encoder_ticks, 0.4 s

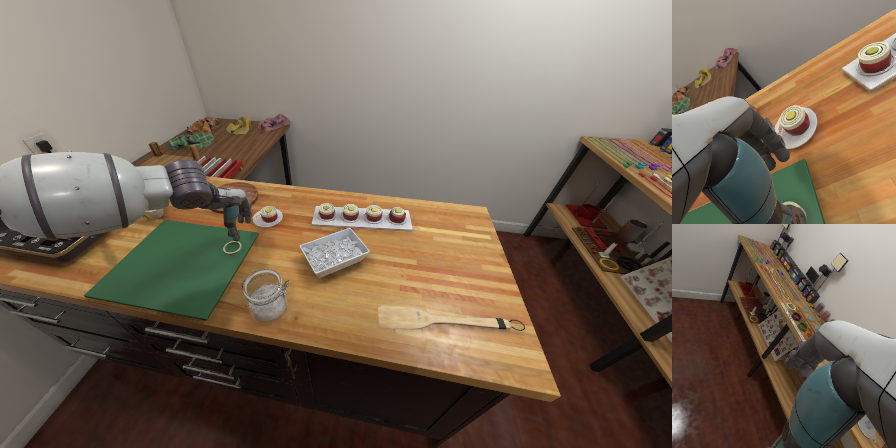R joints 125 102 -82 129 69 -102 65, 422 -585 1307, 0 0 -100, 69 -72 0, 119, tips 21 -14 152, 30 130 154, 6 130 155. L joints 106 74 -109 111 51 -51 62, 668 420 998, 0 0 -100, -99 -13 0, 58, tips 21 -19 153, 30 -97 154, 6 -97 155. Torso joints 539. Base. Head 12 41. Camera 148 17 1525, 74 15 -66, 20 -98 0
3469,3206,1116,3517,2834,884,2784,119,21,-14,152,30,130,154,6,130,155,3252,2885,804,3314,2623,1463,2755,58,21,-19,153,30,-97,154,6,-97,155,539,0,0,2048,2180,2517

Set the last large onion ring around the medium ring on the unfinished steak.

3469,3206,1117,3515,2833,884,2783,119,21,-14,152,30,130,154,6,130,155,3223,2927,796,3306,2599,1504,2747,58,21,-19,153,30,-97,154,6,-97,154,539,0,0,2048,2180,2517
